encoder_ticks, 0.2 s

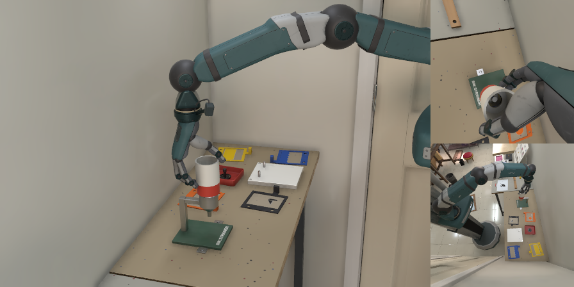R joints -35 65 46 69 -12, 573 365 190, -42 -44 -80, 55 58 -60, 73, tips 17 3 125, 23 92 126, 7 91 125. Torso joints 776. Camera -65 1324 743, 50 -78 -39, -85 -52 -4
1653,2787,2577,2830,1914,73,17,3,125,23,92,126,7,91,125,776

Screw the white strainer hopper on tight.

1673,2768,2617,2809,2242,58,17,14,126,23,89,127,6,88,125,776
